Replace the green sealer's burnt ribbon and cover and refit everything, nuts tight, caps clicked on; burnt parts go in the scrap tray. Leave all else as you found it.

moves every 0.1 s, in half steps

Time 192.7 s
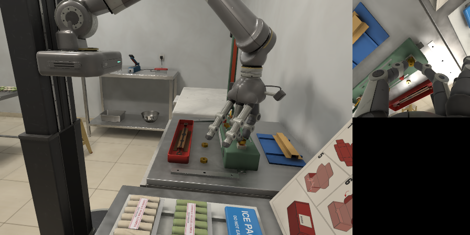C518 R555564407500600500431500428013t500481676i530625657m500517678r470625657e499436464

R500500500500388500500
R500500500500388500500
R502500499501388502500
R502498499501388502500
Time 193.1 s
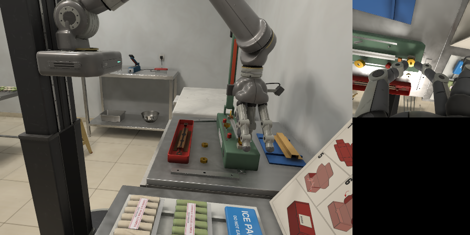C518 R555564407500600500511500401013t500481676i530625657m500517678r470625657e496431454

R500500500500388500500
R498500501500390500500
R498500501500390500500
R500500500502388499500
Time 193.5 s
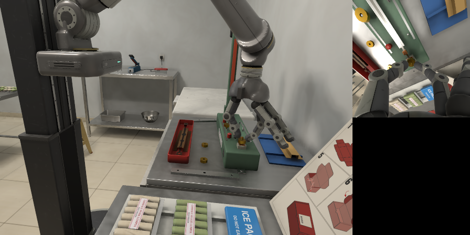C518 R555564407500600499583499444013t500481676i530625657m500517678r470625657e493427444

R500500500501388502500
R500500500500388500500e490496465
R501500502500388500500
R499500503500388500500
